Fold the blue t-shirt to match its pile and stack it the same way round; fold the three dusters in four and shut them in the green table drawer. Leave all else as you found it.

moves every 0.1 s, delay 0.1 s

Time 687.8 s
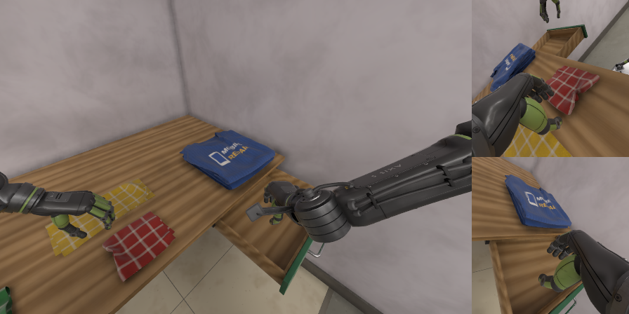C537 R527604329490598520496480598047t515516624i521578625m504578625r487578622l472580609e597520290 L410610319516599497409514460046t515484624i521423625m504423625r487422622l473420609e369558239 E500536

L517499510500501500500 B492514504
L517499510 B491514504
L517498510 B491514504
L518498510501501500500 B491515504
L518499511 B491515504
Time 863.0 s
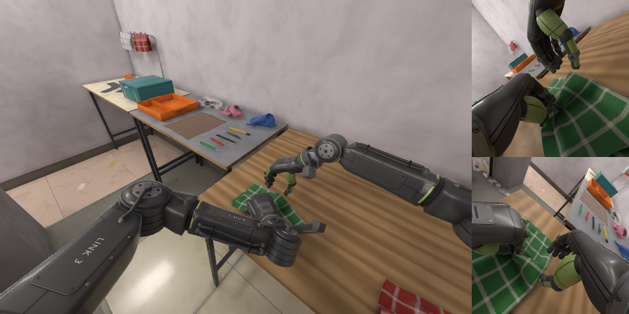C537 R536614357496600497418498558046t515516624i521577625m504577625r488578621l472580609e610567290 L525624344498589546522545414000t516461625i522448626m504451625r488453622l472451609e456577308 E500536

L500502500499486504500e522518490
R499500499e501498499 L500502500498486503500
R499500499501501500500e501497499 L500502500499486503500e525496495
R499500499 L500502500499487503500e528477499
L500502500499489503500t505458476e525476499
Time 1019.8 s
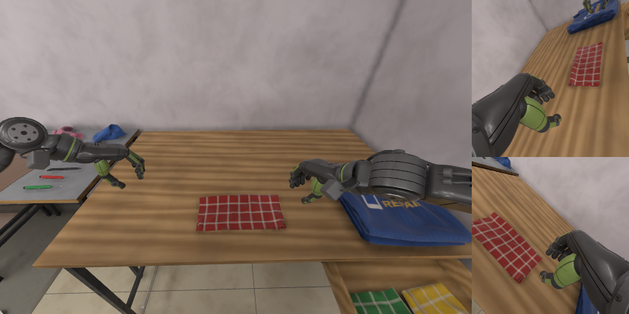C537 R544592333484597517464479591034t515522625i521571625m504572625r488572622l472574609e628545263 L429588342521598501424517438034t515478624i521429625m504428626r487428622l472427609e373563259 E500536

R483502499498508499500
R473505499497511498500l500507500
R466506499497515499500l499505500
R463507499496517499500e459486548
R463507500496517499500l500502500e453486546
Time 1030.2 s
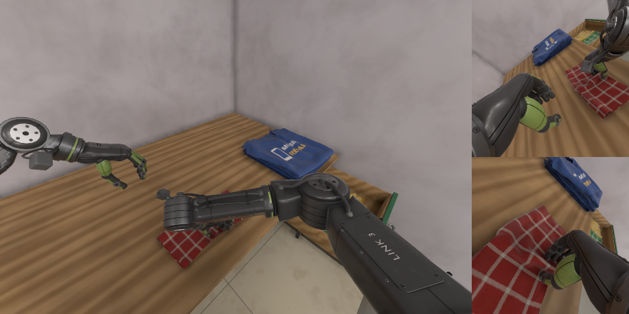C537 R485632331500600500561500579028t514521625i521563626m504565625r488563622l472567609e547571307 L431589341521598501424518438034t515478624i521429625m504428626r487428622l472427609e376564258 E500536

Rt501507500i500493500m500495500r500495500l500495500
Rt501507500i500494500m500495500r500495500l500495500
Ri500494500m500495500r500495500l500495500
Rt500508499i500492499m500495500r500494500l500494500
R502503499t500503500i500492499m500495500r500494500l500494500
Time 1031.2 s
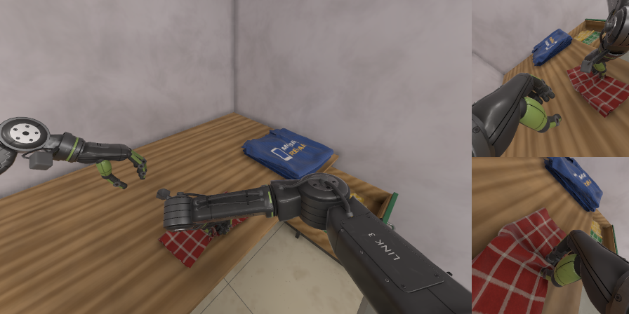C537 R485632331500600500561500579004t515528625i521545624m504550625r487547622l472550610e547571307 L431589341521598501424518438034t515478624i521429625m504428626r487428622l472427609e376564258 E500536

Rt503526492i498490495m500496497
R501503498t505540483i497483491m501492495
R502503498t505542479i496482490m501491495
hold
Rt506540479i496480489m500491495
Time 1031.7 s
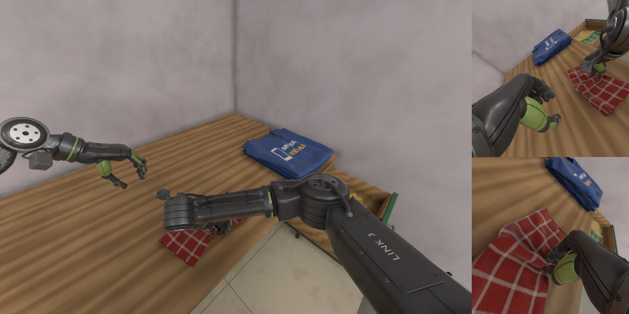C537 R485632331500600500561500579000t514534624i522546624m506548624r487547622l472549609e547571307 L431589341521598501424518438034t515478624i521429625m504428626r487428622l472427609e376564258 E500536

R502503498i497479488m499490495
Rt506540479
hold
Rm500489495
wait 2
R502504498
hold
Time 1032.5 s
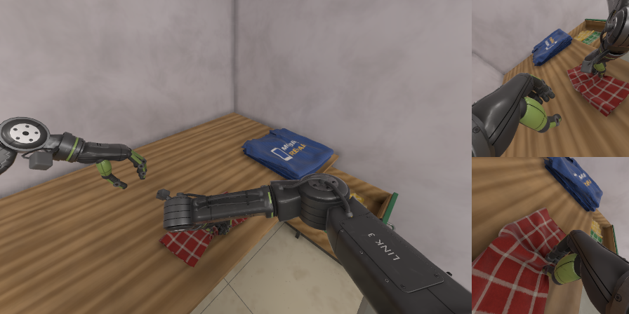C537 R485632331500600500561500579000t514535624i521547625m505548624r487547622l472549609e547571307 L431589341521598501424518438034t515478624i521429625m504428626r487428622l472427609e376564258 E500536

R502503498
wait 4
R502503498500499500500 L505502500t500508500i500492500m500492500r500492500l500492500
R502502498501498499500e495507498 L509505502500501501500
R502501498502498499500e495510497 L514509503499501503500e505503512
R502501498503497499500e495510497 L517511504499501503500l500498500
R502500498503497499500 L518512505500501503500
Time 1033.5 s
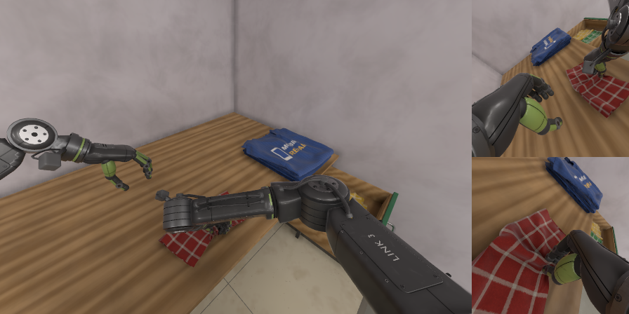C537 R485632331500600502560499580000t514535624i521547625m505548625r487547622l472549609e548573307 L434591342520598500423516438049t515485624i521421625m504421626r487421622l472419609e377564261 E500536

R502499498503497499500 L518513505500501503500
R502499498503496499500 L518512504499502503500
R502499498503496499500e497504499 L518512503499502503500
R502499498503496499500 L518513503500501503500
R501499498504496500500e498507498 L518513502500501503500
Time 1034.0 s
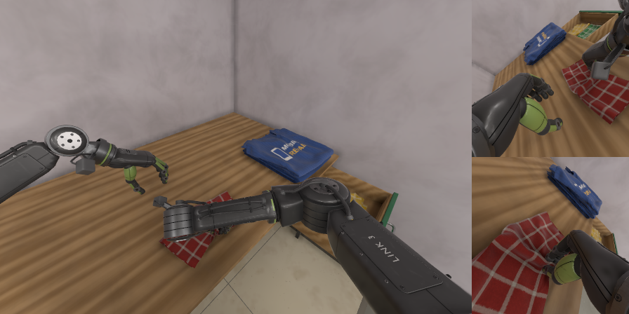C537 R485631331502600507554493584000t514535624i521547625m505548625r487547622l472549609e549574307 L443598345514599498420511440050t515486624i521421625m504420626r487420622l472418609e381566268 E500536

R501499498505495500500 L518512502500501503500
R501500498506493500500e501508498 L518513502499501503500
R501500498507492500500e502513497 L518514502499501502500
R502500497508493500500e502515496 L518513502500501502500
R502500497508493500500 L518513501500501503500
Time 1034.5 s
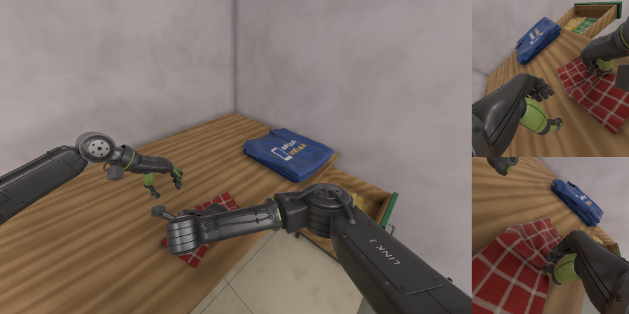C537 R485631331501599517545485588000t514535624i521547625m505548625r487547622l472549609e551578306 L452605347509600497419506442050t515486624i521421625m504420626r487420622l472418609e385569274 E500536

R501500498507492500500 L518513501499501503500
R501500498507492500500 L518514501499501503500
R502501498507493500500 L517514500
R502501498506494500500 L514511499500501502500
R502501498504496500500 L510507499e505500506
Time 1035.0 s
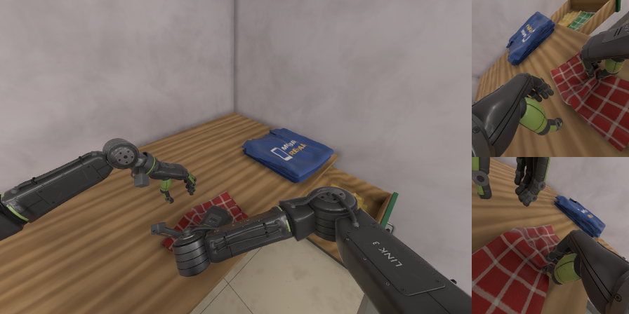C537 R485631331497595530532473591000t514535624i521547625m504548625r487547622l472549609e554579306 L461613348505600495418501443050t515486624i521421625m504420626r487420622l472418609e390572280 E500536

L506503500e503499504
R501501499t506539479
R501501499500500500500
hold
hold
hold
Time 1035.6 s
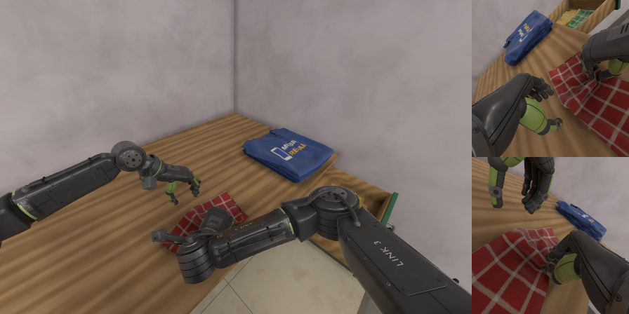C537 R485631330496594533529469591000t514535624i521547625m504548625r487547622l472549609e555579306 L463615348503600496417500444050t515486624i521421625m504420626r487420622l472418609e391571281 E500536

L502499498
L504499498
hold
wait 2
L502501498
L504504497
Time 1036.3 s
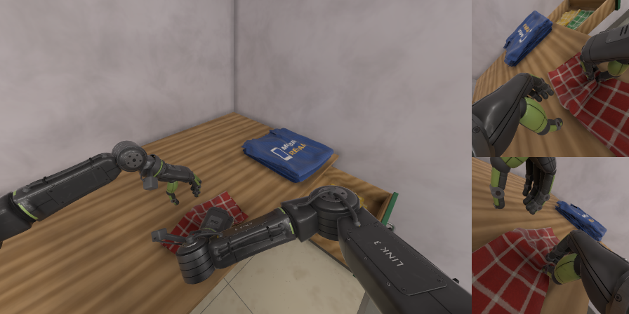C537 R485631330496594533529469591000t514535624i521547625m504548625r487547622l472549609e555579306 L464615348503600496417500444050t515486624i521421625m504420626r487420622l472418609e391571281 E500536

L507507496501499500500
L508509495
L508510495501499500500
L509510495501499500500
L509510495501498500500
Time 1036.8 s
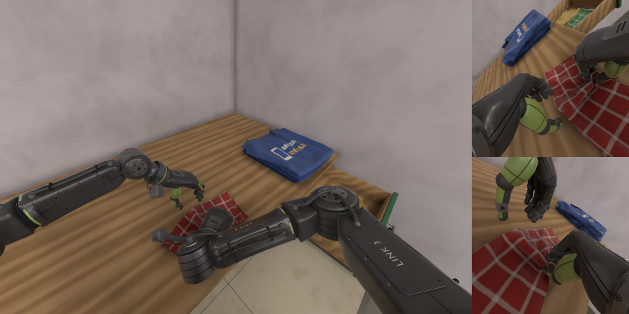C537 R485631330496594533529469591000t514535624i521547625m504548625r487547622l472549609e555579306 L467619347504600497418501442050t515486624i521421625m504420626r487420622l472418609e391573281 E500536

L508510495
L507508495
L505506497
L503503498501499500500
hold
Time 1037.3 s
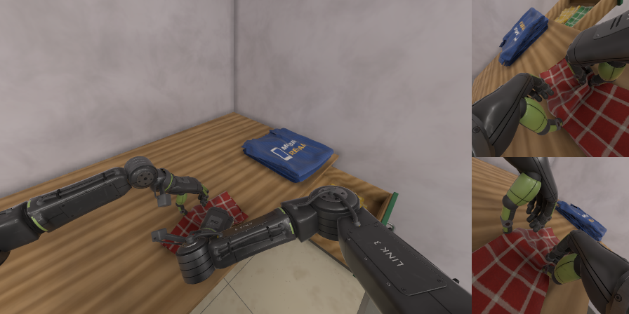C537 R485631330496594533529469591000t514535624i521547625m504548625r487547622l472549609e555579306 L470624345504600498419502441050t515486624i521421625m504420626r487420622l472418609e392576281 E500536

hold
hold
L503507498
L504515497
L504515497
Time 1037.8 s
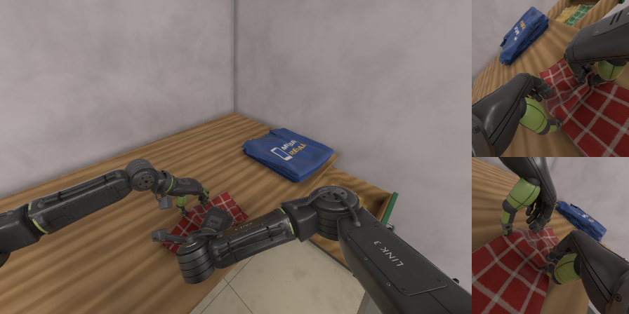C537 R485631331496594533529469591000t514535624i521547625m504548625r487547622l472549609e555579306 L470626345504600498420502441050t515486624i521421625m504420626r487420622l472418609e392576281 E500536

L502509498
hold
hold
hold
L501501499
L501504499
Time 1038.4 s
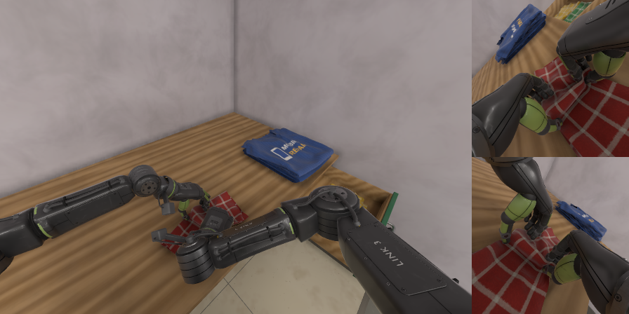C537 R485631330496594533529469591000t514535624i521547625m504548625r487547622l472549609e555579306 L471629345504600499420502440050t515486624i521421625m504420626r487420622l472418609e393578281 E500536

L501506498
L501505498
L501505498
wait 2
L501504498
hold
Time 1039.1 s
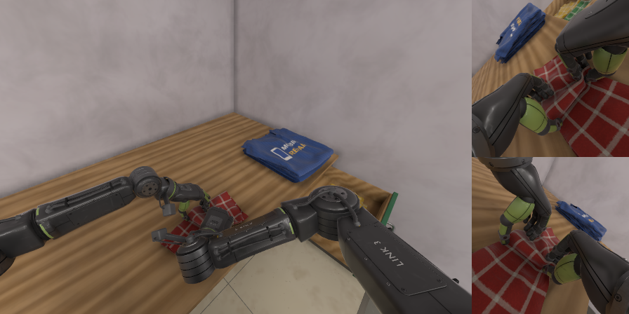C537 R485631331496594533529469591000t514535624i521547625m504548625r487547622l472549609e555579306 L471631345504600499420502440050t515486624i521421625m504421625r487420622l472418609e393579281 E500536

hold
Lm500500499
hold
Lt501499501
hold
Lm500500501
hold
Lt500495500i500505500m500504500r500505500l500506500
L501504498m500505500
Li500505500m500505500r500505500l500506500
Li500505500m500505500r500506500l500506500
L502503498t500494500i500505500m500505500r500506500l500506500
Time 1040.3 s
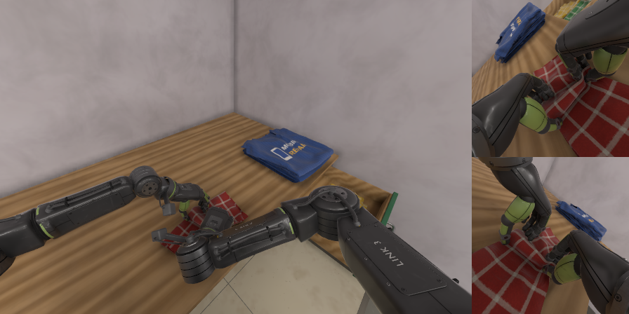C537 R485631331496594533529469591000t514535624i521547625m504548625r487547622l472549609e555579306 L470630345503600498420502440045t515485625i521426625m504425625r487425622l472424609e393579281 E500536

Li500505500m500505500r500506500l500506500
L502503498500501500500t500494499i500505500m500505500r500506500l500505500
Lt500493499i500505500m500505500r500506500l500505500
Lt500493500i500505500m500505500r500506500l500505500
L502503498i500505500m500505500r500506500l500505500
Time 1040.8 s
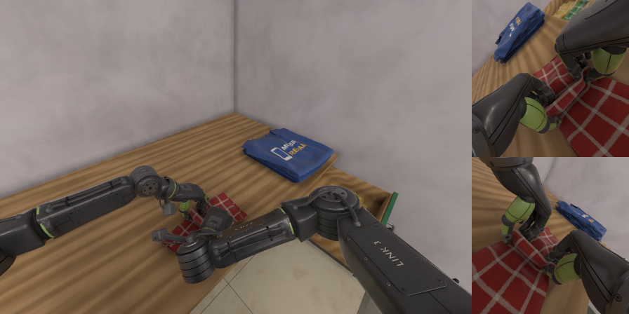C537 R485631331496594533529469591000t514535624i521547625m504548625r487547622l472549609e555579306 L470631345503600498419501441032t515480624i521434625m504433625r487435622l472433609e393579281 E500536

L501504498t501494500i500505500m500505500r500506500l500505500
Lt501492500i500505500m500505500r500506500l501505500
Li500506500m500505500r500506500l501505500
L502504498t500492500i500506500m500505500r500506500l500505500
L502503498t500498500i500506500m500505500r500506499l500505500
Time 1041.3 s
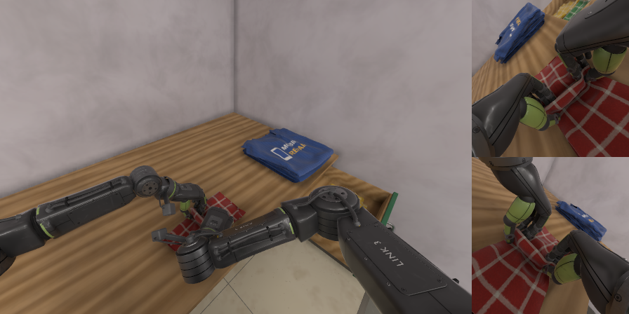C537 R485631331496594533529469591000t514535624i521547625m504548625r487547622l472549609e555579306 L470630345503600498419501441019t515475625i521441626m504441626r487444622l473441609e393579281 E500536

Li500506500m500506500r500506499l500505500
Lt501500499i500506499m500506499r500505500l500505500
Li500507498m500506499l500505500
L501504498m500506500
hold
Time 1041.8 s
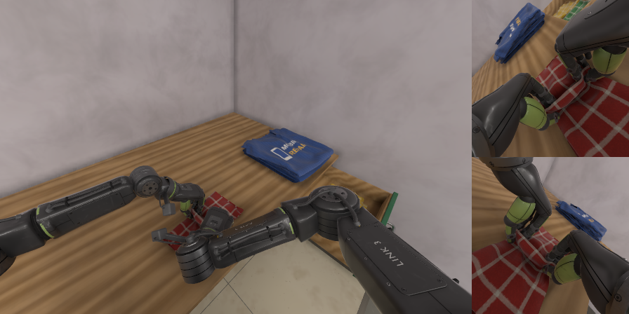C537 R485631331496594533529469591000t514535624i521547625m504548625r487547622l472549609e555579306 L471630345503600498419502441009t514473624i521451625m504449625r487452622l472449609e393579281 E500536

Lt502482496i499505498m500503498
Lt504466488i498513494m500506495
Lt505457480i498519490m501509494
L501504498m501510494
Lt505461480i496521489m500511494
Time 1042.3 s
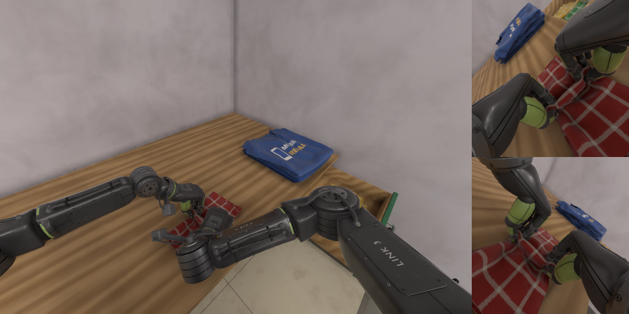C537 R485631331496594533529469591000t514535624i521547625m504548625r487547622l472549609e555579306 L471631345503600499419502441000t516466624i522453625m505451624r487453622l472451609e393579281 E500536

Li497523488
Lm497511495
Lt505460479m497512495
hold
Lt505459479m499512494
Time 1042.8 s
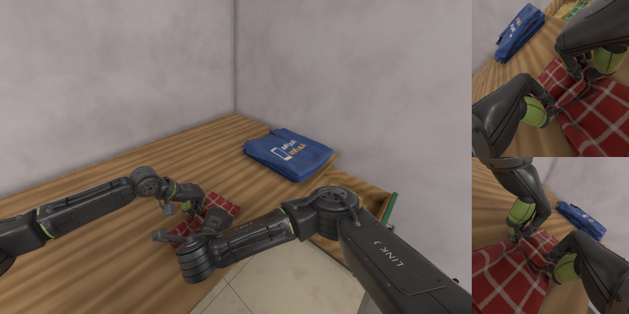C537 R485631331496594533529469591000t514535624i521547625m504548625r487547622l472549609e555579306 L471631345504600499419502441000t515466624i521452625m506453625r487453622l472451609e393579281 E500536

hold
hold
hold
Lt505459478
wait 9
R502497499 L501500498
R502492499 L500494498499500500500
R502485499500501500500 L501485498498501500500
R501480499 L501478498498502500500
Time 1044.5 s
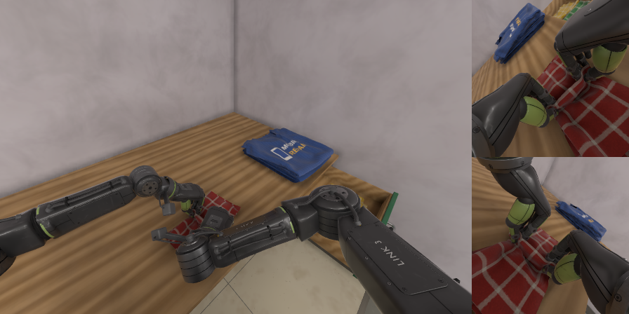C537 R485629330496594533529469591000t514535624i521547625m504548625r487547622l472549609e555578306 L470630345503600498419501441000t515465624i521452625m505453625r487453622l472451609e393579281 E500536

R501478498499502499500e492488502 L501475498497503500500
R502478499499503499500e491487502 L501475498497504500500
R501477500499503499500e491488502 L501476499497504500500
R501477500499503499500e491488502 L501476499497504500500
R501476499499503499500e490483502 L501476498497503501500
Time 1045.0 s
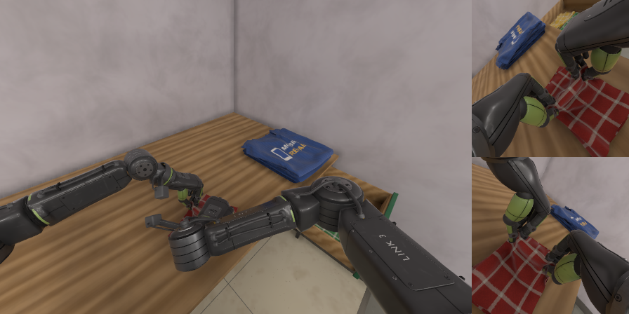C537 R485618331499595532532470590000t514535624i521547625m504548625r487547622l472549609e554573307 L470618344503600493416499446000t515465624i521452625m505454625r487453622l472451609e393574283 E500536

R501476499e492474503 L501476497497502501500
R502477499e496470503 L500476498498500500500
R502477499500498500500e498471502 L500476498499498500500e500496501
R502476499500496500500e500470501 L500475498500497500500e498489500
R502477499500496500500e500470499 L501477497500496501500e498488500
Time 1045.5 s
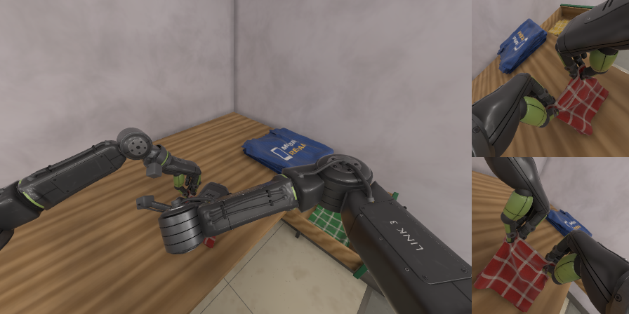C537 R485605331500595531533471590000t514535624i521547625m504548625r487547622l472549609e553559309 L470605344503599489415496447000t515465624i521452625m505454625r487453622l472451609e394569285 E500536

R502476499500497500500e500469498 L501476497500496500500
R502476499500497500500e501470497 L501477497500497500500
R502476499500496500500e502471496 L500476497500497500500
R502477499500496500500e502473495 L501477497500497500500
R502481498e499479495 L501481498500497500500
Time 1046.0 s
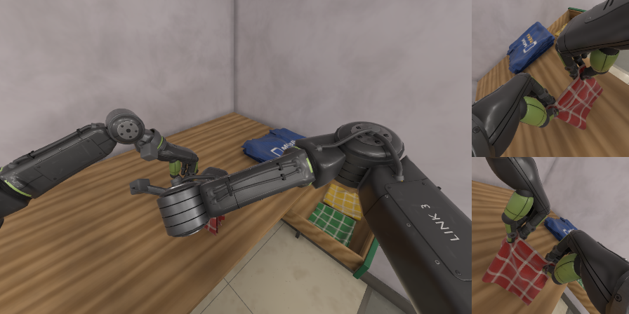C537 R486593331498595531527471592000t514535624i521547625m504548625r487547622l472549609e556542308 L469593343503599489419496442000t515465624i521452625m505454625r487453622l472451609e394562286 E500536

R501486498500498500500 L501486498500498500500
R501492499 L501493498
L501497499
hold
hold
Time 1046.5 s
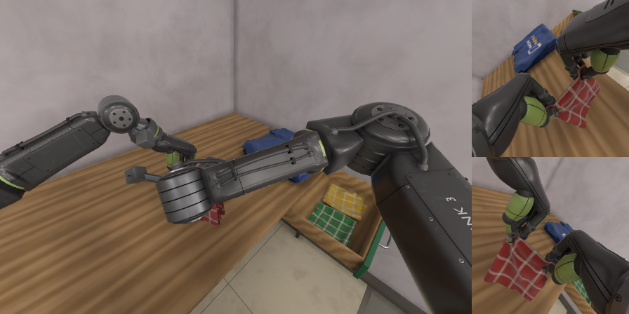C537 R486587331498595531524471593000t514535624i521547625m504548625r487547622l472549609e558536306 L469586342504599489420496440000t515465624i521452625m505454625r487453622l472451609e394560286 E500536

hold
hold
hold
hold
hold
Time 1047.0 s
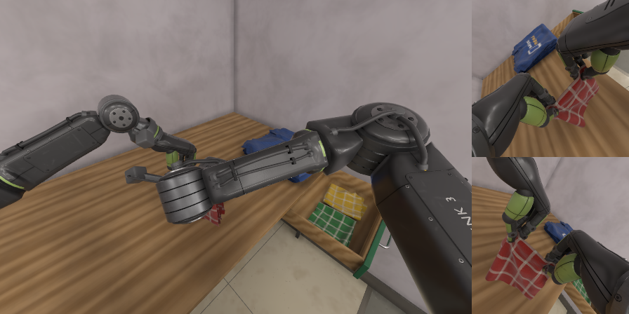C537 R486587331498595531524471593000t514535624i521547625m504548625r487547622l472549609e558536306 L469586342504599489420496440000t515465624i521452625m505454625r487453622l472451609e394560286 E500536

hold
hold
hold
hold
hold
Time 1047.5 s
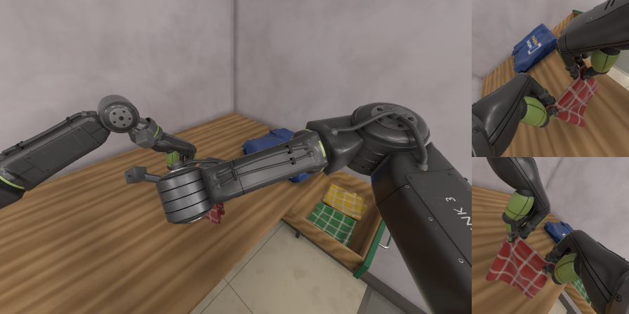C537 R486587331498595531524471593000t514535624i521547625m504548625r487547622l472549609e558536306 L469586342504599489420496440000t515465624i521451625m505454625r487453622l472451609e394560286 E500536

hold
hold
hold
hold
hold
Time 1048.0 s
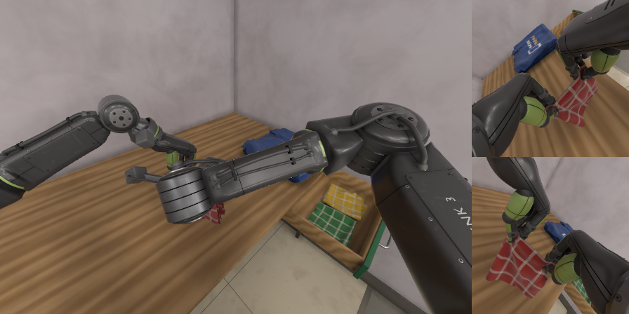C537 R486587331498595531524471593000t514535624i521547625m504548625r487547622l472549609e558536306 L469586342504599489420496440000t515465624i521451625m505454625r487453622l472451609e394560286 E500536

hold
hold
hold
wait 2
R503500495500498500500 L503500494500498500500
R505501492500496500500 L504501489500496500500
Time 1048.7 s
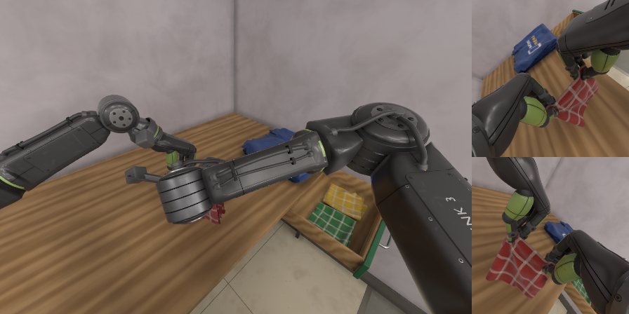C537 R486587331498595531524471593000t514535624i521547625m504548625r487547622l472549609e558536306 L469586342504599489420496440000t515465624i521451625m505454625r487453622l472451609e394560286 E500536

R507501488500494500500 L505501484501494501500
R509501485500492500500 L507501481501492501500
R510501484500492500500 L507500479500491500500
R509501484500492500500 L507500479500491500500
R509502485500491500500 L507501479500492500500
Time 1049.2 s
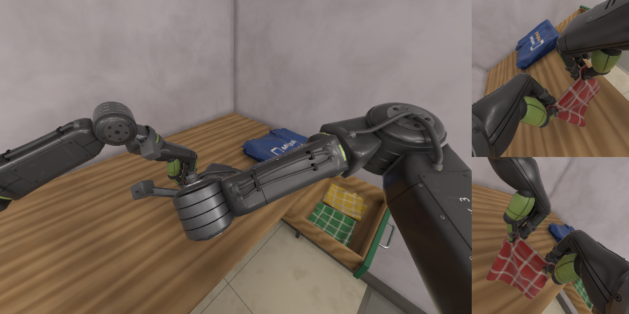C537 R489587325494595530513471595000t514535624i521547625m504548625r487547622l472549609e564536306 L471587335505599490428496430000t515465624i521451625m505454625r487453622l472451609e391559283 E500536

R509502485500491500500 L507501479500492500500
R510501484499492500500 L507501479499492500500
R509501484499492500500 L507501479499491500500
R509502485500491500500e511499498 L507501479500491500500
R509502485500491500500 L508501478500492500500
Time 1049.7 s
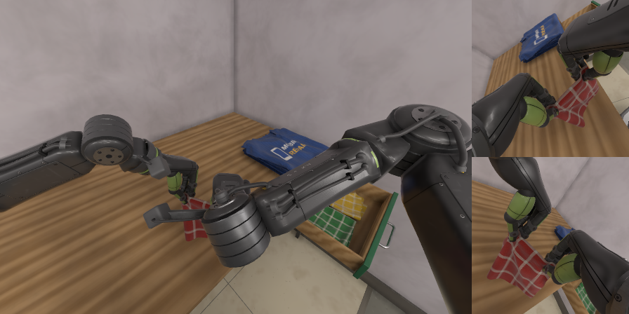C537 R493588318490595528498471596000t514536624i521547625m504548625r487547622l472549609e572536305 L474588324507599490440496420000t515465624i521451625m505453625r487453622l472451609e389559281 E500536

R510501484500491500500 L508501478500492500500
R509501484500492500500 L507501479500492500500
R507501487500493500500 L506501484500493501500
R505501491500495500500 L505501488500495501500
R504501495 L503500493
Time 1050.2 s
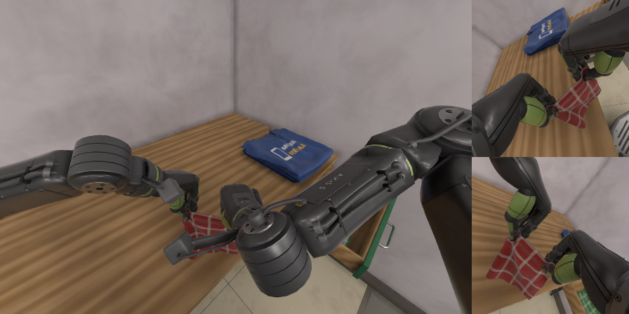C537 R497589310485595527483471594000t514536624i521547625m504548625r487547622l472549609e579536304 L477589314508599492453496412000t515465624i521451625m505453625r487453622l472451609e389558282 E500536

hold
hold
hold
hold
hold
